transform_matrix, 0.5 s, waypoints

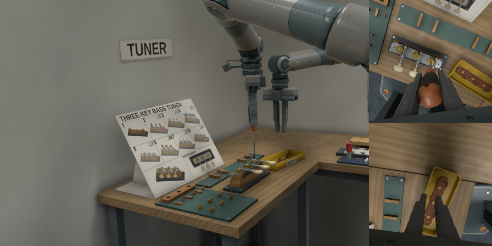R 475 -414 127, 0 0 -100, -99 14 0, 18. L 506 -167 204, -1 0 -100, 37 -93 0, 33. Base. Camera 67 1153 475, 47 -86 -19, -88 -46 -6
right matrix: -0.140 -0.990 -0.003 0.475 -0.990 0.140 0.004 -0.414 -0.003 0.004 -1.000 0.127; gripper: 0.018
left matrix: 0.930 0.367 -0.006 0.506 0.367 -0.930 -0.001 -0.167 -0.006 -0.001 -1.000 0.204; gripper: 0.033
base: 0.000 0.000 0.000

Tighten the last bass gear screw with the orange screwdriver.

right matrix: -0.140 -0.990 -0.004 0.475 -0.990 0.140 0.004 -0.414 -0.003 0.004 -1.000 0.127
left matrix: 0.909 0.416 -0.007 0.506 0.416 -0.909 -0.004 -0.167 -0.008 0.001 -1.000 0.198; gripper: 0.023
